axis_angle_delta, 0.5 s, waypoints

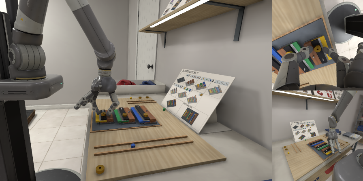R 409 -90 73, -5 2 -100, -94 34 5, 31, tips 0 -28 176, 30 124 157, 0 26 179, -30 122 159. Base. Camera 449 -776 341, 16 96 -23, 99 -16 4

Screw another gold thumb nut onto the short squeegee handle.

position: -0.1 0.1 0.0; rotation: 0.00 0.00 1.00 5.0; gripper: 2.9; thumb: 0.0 0.2 0.0; index: 0.0 -0.1 0.1; middle: 0.0 -0.3 0.0; ring: 0.0 0.3 -0.3
base: 0.0 0.0 0.0
